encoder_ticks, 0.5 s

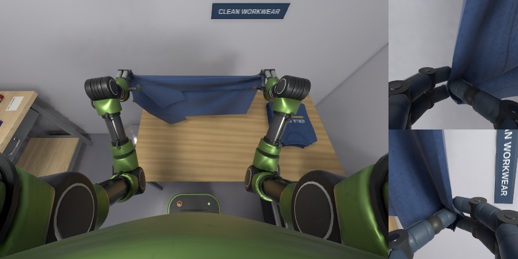R joints 15 12 125 9 -104 -10, 645 -317 495, 96 0 -27, 27 0 96, 0, tips 0 -5 141, 12 7 144, -12 8 145. L joints 12 12 126 6 -104 -8, 642 299 495, 96 1 -27, -27 1 -96, 0, tips 0 5 140, 12 -9 146, -12 -9 145. Torso joints 816. Base. Head 0 62. Camera 99 0 1003, 47 0 -88, 0 -100 0
2218,2190,3466,2148,868,1930,0,0,-5,141,12,7,144,-12,8,145,2183,2179,3482,2120,868,1953,0,0,5,140,12,-9,146,-12,-9,145,816,0,0,2048,2048,2754

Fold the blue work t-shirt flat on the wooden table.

2198,2243,3352,2124,867,1933,0,0,17,127,12,-13,134,-12,-13,133,2168,2232,3367,2100,866,1955,0,0,-17,126,12,12,134,-12,13,133,816,0,0,2048,2047,2754
